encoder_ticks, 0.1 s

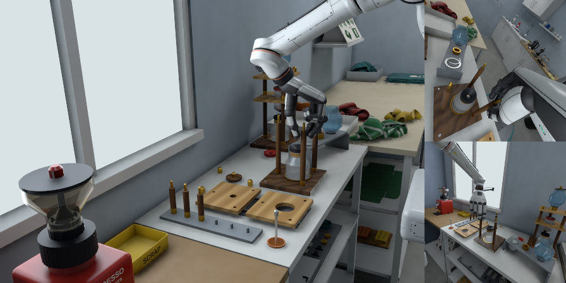R joints 0 20 100 -59 107 108, 516 -103 207, 0 1 -100, -71 -70 -1, 23, tips 21 44 177, 34 88 179, 9 88 178, -14 57 90, -31 57 83. Torso joints 531. Base. Camera 121 1099 593, 50 -81 -31, -86 -51 -5
2044,2278,3182,1381,3268,3281,23,21,44,177,34,88,179,9,88,178,-14,57,90,-31,57,83,531,0,0,2048

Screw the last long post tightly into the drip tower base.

2006,2187,3306,1345,3085,3192,22,21,44,177,34,89,179,9,89,178,-14,57,93,-30,56,84,531,0,0,2048
